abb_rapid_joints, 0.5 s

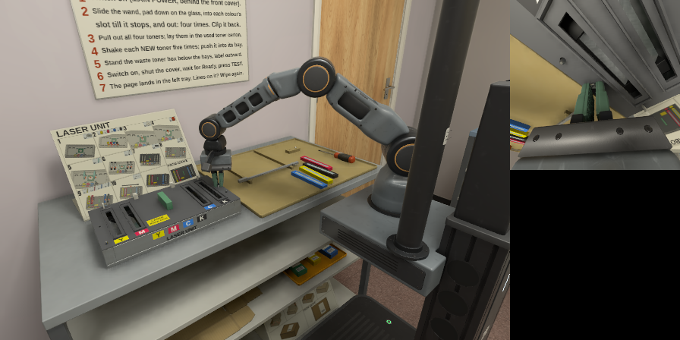R joints -39 45 76 0 59 -105, 487 351 73, 0 0 -100, 58 82 0, 8. Torso joints 496. Base. Camera -294 763 495, 74 -54 -40, -60 -80 -4
MoveAbsJ [-39.4,45.1,76.3,-0.1,58.6,-105.4], vmax, fine, tool0;
g_MoveTo 7.7;
Set_torso [495.9];
Set_base [0.0,0.0,0.0];

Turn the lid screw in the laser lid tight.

MoveAbsJ [-39.9,42.6,80.9,-0.1,56.6,-37.4], vmax, fine, tool0;
g_MoveTo 0.0;
